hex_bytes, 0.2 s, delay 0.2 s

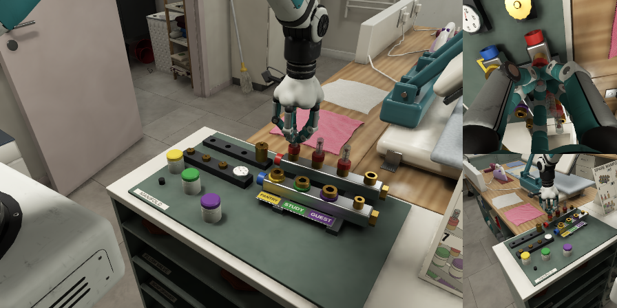R 135 416 680, 0 100 0, 97 0 -25, 8, tips 0 -12 146, 12 -4 145, 7 11 145, -7 10 145, -11 -3 145. Base. Camera 538, -2 56 83, 100 3 0

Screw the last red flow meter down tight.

7FB7FD8027FD7F8D14E8B800800800800800800800800800800800800800800800800800800
